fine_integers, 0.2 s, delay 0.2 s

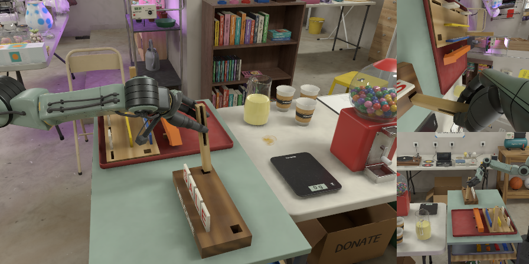R 429 -571 201, 49 -64 -59, 74 67 -11, 18, tips 20 35 149, 27 72 151, 5 72 150, -16 65 145. Base. Camera -287 -861 650, 79 33 -52, 39 -92 1
42903,-57083,20058,8591,21016,-5774,1756,1959,3536,14890,2698,7209,15083,489,7196,14972,-1621,6508,14540,0,0,0

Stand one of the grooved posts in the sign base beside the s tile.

42842,-56981,19765,8752,21050,-5739,255,1970,5453,14378,2648,5784,14607,519,6812,14738,-1557,6250,14449,-1,2,0
